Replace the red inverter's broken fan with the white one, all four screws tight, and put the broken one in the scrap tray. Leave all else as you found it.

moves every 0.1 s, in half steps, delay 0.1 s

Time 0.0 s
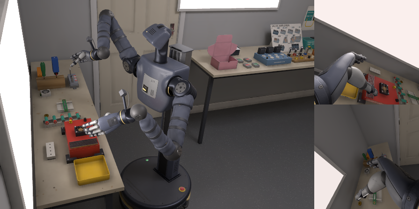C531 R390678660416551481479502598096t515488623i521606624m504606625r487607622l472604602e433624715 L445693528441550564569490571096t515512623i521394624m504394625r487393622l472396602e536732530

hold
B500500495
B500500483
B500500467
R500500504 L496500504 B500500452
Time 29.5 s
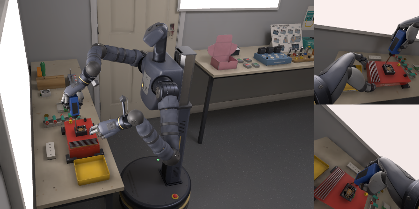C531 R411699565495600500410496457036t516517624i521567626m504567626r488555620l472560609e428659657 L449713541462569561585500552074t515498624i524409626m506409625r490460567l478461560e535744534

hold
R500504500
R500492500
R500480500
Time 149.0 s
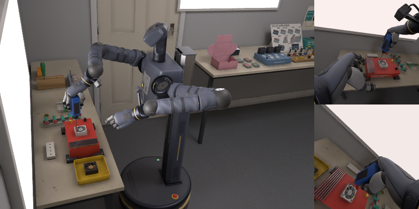C531 R412700566492600498411492456036t513517624i523566626m505570627r488554619l472560609e428658659 L465703548462569561585500552050t515498624i515409625m506457574r490460566l479461560e583659535

Rt517542484
Rt517542484i496475490r500501500
hold
R498508502
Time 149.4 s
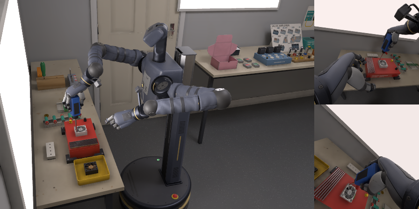C531 R412700566492600498411492455036t514517624i522567626m504570627r488554620l472560609e428658659 L465703548462569561585500552050t515498624i515409625m506457574r490460566l479461560e583659535

R498492502504504498500m500482493r500499500
R500484502502496500500
R500482502500486500500
R500482504500478500500i501474491m501483494r500503501
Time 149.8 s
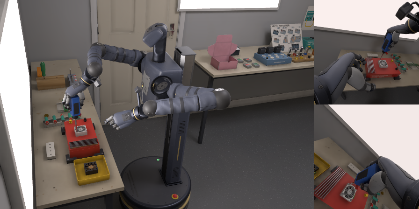C531 R412700566493600499413493452036t515517624i519567626m503569626r487553620l472560609e428658659 L465704547462569561585500552050t515498624i515409625m506457574r490460566l479461560e583659535

R502482504500476500500
R504480502500480500500t501541486i501474490m502485494r500505502
R504478500498486500500r500501500
R504474500498488500500
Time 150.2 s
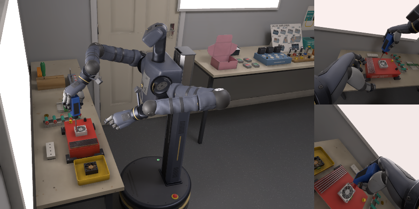C531 R412700566493600498423494436035t522517624i520568626m503567626r488556621l472560609e425660663 L464703547463570561585500552050t515498624i515409625m506457574r490460566l479461560e583659535

R506490504502486500500
R500486506502486500500r501498499
R496468508500486498500e501478518
R489464532500494498500e495470536
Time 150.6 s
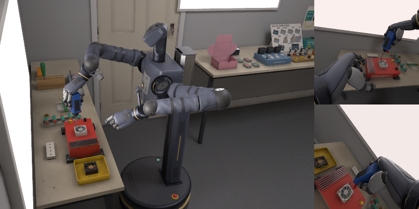C531 R412695566493600497431493428035t520517624i519567626m503567626r488556620l472560609e424660665 L465703547462569561585500552050t515498624i515409625m506457574r490460566l479461560e583659535

R480480573500514500500e484478562
R469494599500526500500t500541485r500499500e478486579
R465498605500530500500e482490583
R465500603500530498500e486492580
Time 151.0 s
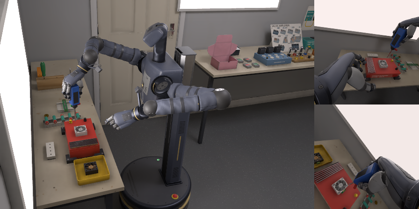C531 R408690580493600497426493433035t520517624i519567626m503567626r488555620l472560609e421654678 L465703547462569561585500552050t515498624i515409625m506457574r490460566l479461560e583658535

R467500603502530498500e490492578
R467500603502532500500e494494576
R465500603502532500500e500494576
R465500603502530500500
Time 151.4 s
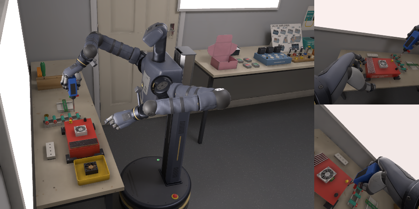C531 R401691603493600499412493452035t520517624i519567626m503567626r488555620l472560609e419653696 L465703547462569561585500552050t515498624i515409625m506457574r490460566l479461560e583658535

R467498601502530500500
R467498601500530498500t501541485
R467500601500530498500
R467500603502530500500e516502570
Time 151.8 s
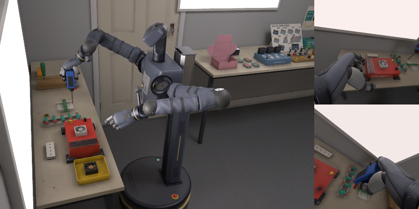C531 R393691625493600500404494474035t521517624i519567626m503567626r488555620l472560609e420654713 L465703547462569561585500552050t515498624i515409625m506457574r490460566l479461560e583659535

R465498603502530500500e524492569
R465498601502530500500e524498565
R467498601502530500500e524504561
R467500601500530500500
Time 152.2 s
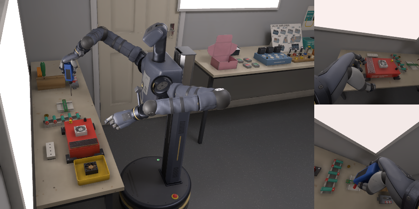C531 R385691649494600502400494497035t521517624i519567626m503566626r488555620l472560609e425654728 L465703547462569561585500552050t515498624i515409625m506457574r490460566l479461560e583659535

R467498601500530500500
R465500601502530500500
R465498601502530500500t501541485i501473490r500500501e525514549
R467498601500530500500e527512545
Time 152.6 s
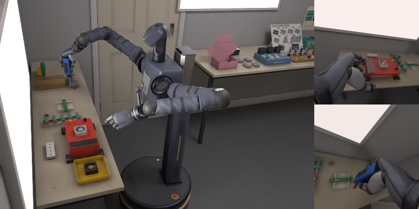C531 R378692671495600504402494520035t521517624i519567626m503566626r488555620l472560609e430658741 L465703548462569561585500552050t515498624i515409625m506457574r490460566l479461560e583659535

R467498601500530500500e525514541
R467500601502530500500r499503501e521514533
R467500601502530500500r499504501e521514531
R467498601500530500500e519514527
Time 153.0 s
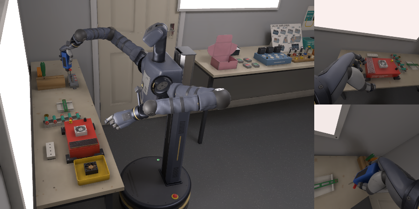C531 R371692694496600505409494542035t521517624i521567626m504566626r488555621l472560609e435661750 L465703548462569561585500552050t515498624i515409625m506457574r490460566l479461560e583659535

R465496601500530500500r500500499e517514524
R467500601502530500500r501497499e514508518
R467500601502530500500r501496498
R465498599500530500500
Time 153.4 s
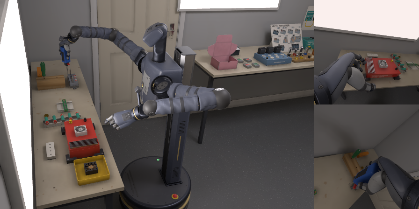C531 R363692717498600506421495562035t521517624i521567626m504566626r487557621l472560609e439664756 L465703548462570561585500552050t515498624i515409625m506457574r490460566l479461560e583659535

R465498599500530500500
R454500583502532500500
R437504554502536500500
R422512516502534502500e442482426
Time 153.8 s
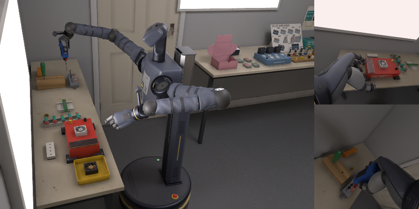C531 R355693739500600506438495579035t522517624i521567626m504566626r488555620l472560609e439666755 L465703548462570561585500552050t515498624i515409625m506457574r490460566l479461560e583659535

R418520484502532502500
R435526474502524502500
R470536483t502542485r500499500
R494530494
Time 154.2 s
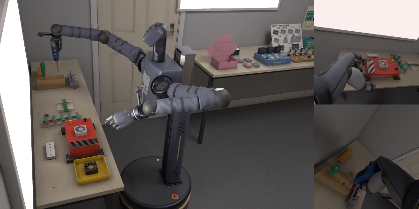C531 R339697740502600506458495591035t522517624i521567626m504566626r488555620l472560609e425664737 L465703547462570561585500553050t515498624i515409625m506457574r490460566l479461560e583658535

R502514500
hold
R500496496
hold
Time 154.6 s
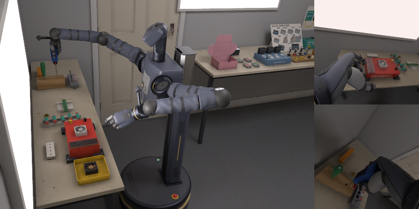C531 R338702740501600507459494591035t523517624i521567626m504566626r488555620l472560609e425666737 L465703548462570561585500552050t515498624i515409625m506457574r490460566l479461560e583658535

hold
hold
R502496498
hold
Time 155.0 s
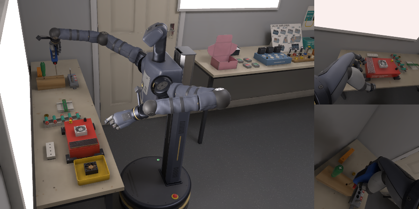C531 R338702739501600507459494591035t523517624i521567626m504566626r488555620l472560609e425666737 L465703548462570561585500552050t515498624i515409625m506457574r490460566l479461560e583658535

hold
hold
hold
R502504500500496502500
